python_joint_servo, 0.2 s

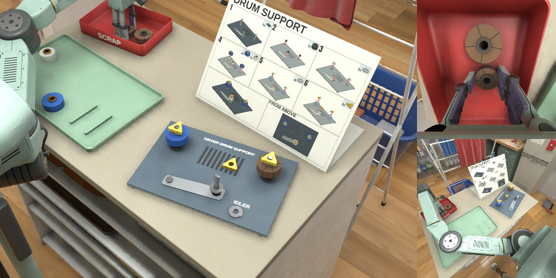R joints -57 103 85 61 81 101 75, 801 276 25, 0 0 -100, -99 -17 0, 43. Torso joints 578. Base. Camera -75 -801 980, 52 44 -73, 65 -76 0
arm.servo_j([-0.996, 1.792, 1.476, 1.067, 1.421, 1.756, 1.307])
arm.gripper.move(0.043)
torso.move(0.578)
base.move(0.000, 0.000, 0.000)

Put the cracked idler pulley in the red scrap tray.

arm.servo_j([-0.996, 1.794, 1.475, 1.067, 1.420, 1.757, 1.306])
arm.gripper.move(0.059)
